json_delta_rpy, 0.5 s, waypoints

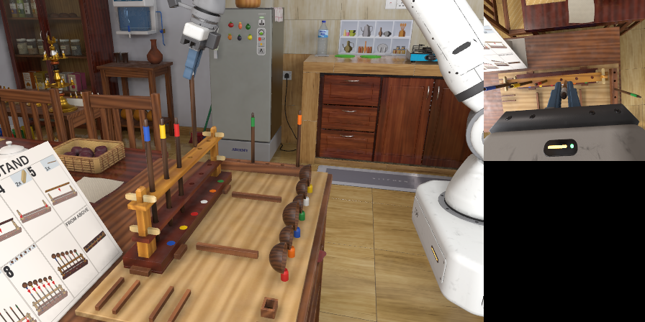R 706 -191 380, 34 -3 -94, -9 -100 0, 11. Base. Camera 393 785 542, 17 -92 -36, -98 -18 -1

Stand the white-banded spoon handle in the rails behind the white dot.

{"arm": {"position": {"x": 9.8, "y": 18.1, "z": -17.1}, "grip": 0.00}, "base": {"forward": 0.2, "left": 0.0, "turn_left": 0.0}}
